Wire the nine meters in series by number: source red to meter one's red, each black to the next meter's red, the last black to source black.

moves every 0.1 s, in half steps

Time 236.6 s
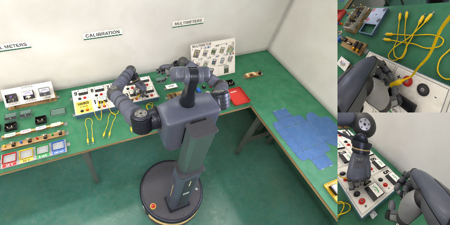C551 R507791564473594480426493567013t517527607i518567608m506544575r490540566l479539559e609772530 L466826546479598496405481524005t518469606i518440608m506457574r490460566l479461560e437755484

Lt500497500i501505500
Lt499497500i500505500
Lt499497501i500505500
Lt500497498i501504497
Lt502489494i503512492m500500498r500500498l500500498
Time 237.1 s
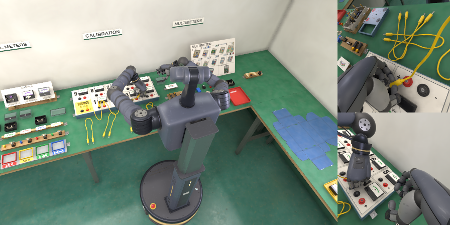C551 R507791564473594480426493567013t517527607i518567608m506544575r490540566l479539559e609772530 L467826546480598496405481524001t518466607i518444609m506457574r490460566l479461560e437755484

Lt502481488i504519485m500500497r500500497l501500497
Lt503479487i505521484m500500497
Lt503478486i506522483m500500497r500500497l501499497
Li505522483m500500497r500500497
Lm500500497l500500498
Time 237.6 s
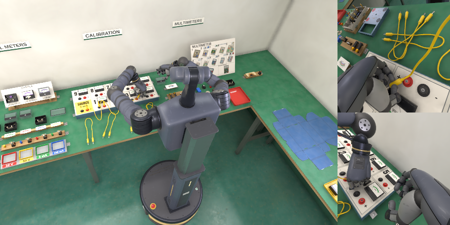C551 R507791564473594480426493567013t517527607i518567608m506544575r490540566l479539559e609772530 L467826546480598496405481524000t518465606i518443609m506457570r490460562l479460556e437755484

Lm500500497r500500497l500500498
hold
L498500500m500500497r500499497l500499498
L498496500
L498492500
